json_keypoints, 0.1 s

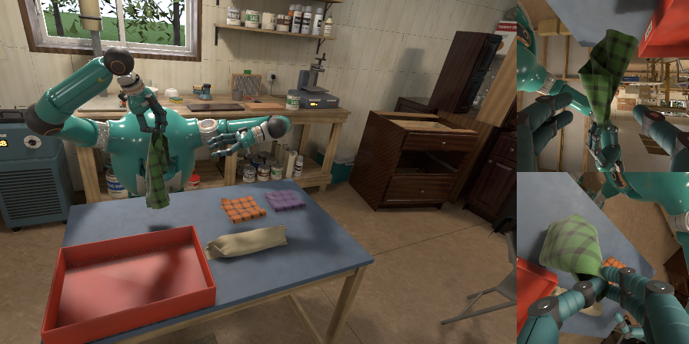R 421 -24 357, -23 39 -89, -64 63 44, 0, tips 0 -6 143, 12 6 145, -12 7 145. L 448 154 287, -14 -93 -34, 99 -15 1, 67, tips 0 43 145, 12 -42 146, -12 -42 146. Base. Camera 1330 -113 689, -79 40 -46, 40 91 11
{"right": {"points": [448.4, -70.6, 464.5, 427.1, -30.2, 353.1, 414.2, -17.6, 361.9], "thumb": [0.0, -6.1, 142.7], "index": [11.5, 6.4, 144.9], "middle": [-11.5, 7.2, 145.1]}, "left": {"points": [465.3, 265.8, 328.3, 491.6, 147.8, 287.3, 405.4, 161.0, 286.8], "thumb": [0.0, 42.7, 145.3], "index": [11.5, -41.6, 146.4], "middle": [-11.5, -41.6, 146.5]}, "base": [0.0, 0.0, 0.000]}

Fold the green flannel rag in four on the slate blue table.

{"right": {"points": [438.6, -65.9, 471.4, 429.1, -30.1, 356.8, 414.1, -18.6, 363.4], "thumb": [0.0, 9.7, 133.8], "index": [11.5, -7.3, 138.2], "middle": [-11.5, -6.4, 138.9]}, "left": {"points": [465.4, 265.9, 328.3, 491.8, 147.9, 287.3, 405.4, 161.1, 286.8], "thumb": [0.0, 43.0, 145.3], "index": [11.5, -42.0, 146.4], "middle": [-11.5, -42.0, 146.5]}, "base": [0.0, 0.2, 0.000]}
